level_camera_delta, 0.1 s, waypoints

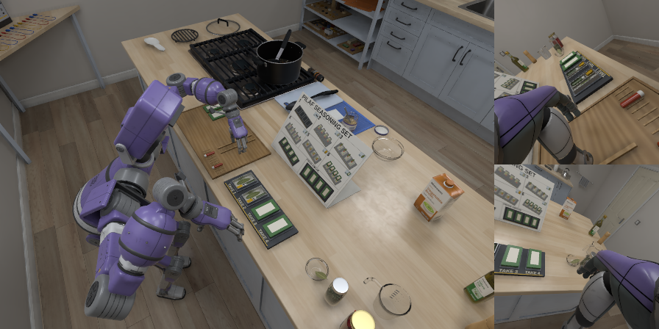R -84 782 428, 0 100 0, 100 0 -5, 96, tips 15 -12 123, 21 106 124, 4 106 125, -13 107 122. L -50 977 964, 0 100 0, -50 0 87, 63, tips 15 -8 125, 24 -85 126, 6 -86 125, -10 -40 66. Base. Camera 1953, 0 75 66, 100 0 0

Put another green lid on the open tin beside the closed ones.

R500501500500500500500 L482500553500500500501t500500500m500500500r500500500 B500500500
